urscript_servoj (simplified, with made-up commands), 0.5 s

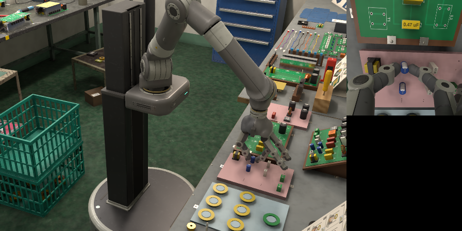R joints 45 31 31 106 -35 54 -18, 564 -179 44, 3 0 -100, 100 1 3, 12, tips 0 -18 176, 30 121 160, 0 17 178, -30 119 162. Torso joints 655. Base. Camera 777 -1396 881, -36 79 -49, 90 43 3
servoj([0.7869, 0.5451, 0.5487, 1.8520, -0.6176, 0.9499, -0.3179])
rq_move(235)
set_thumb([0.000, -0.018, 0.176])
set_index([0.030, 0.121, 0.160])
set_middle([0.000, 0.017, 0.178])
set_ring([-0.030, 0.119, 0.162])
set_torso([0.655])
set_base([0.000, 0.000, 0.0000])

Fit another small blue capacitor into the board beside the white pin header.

servoj([0.7041, 0.4284, 0.5014, 1.8863, -0.5382, 0.9995, 0.0068])
rq_move(255)
set_thumb([0.000, -0.013, 0.175])
set_index([0.030, 0.106, 0.170])
set_middle([0.000, 0.010, 0.176])
set_ring([-0.030, 0.111, 0.168])
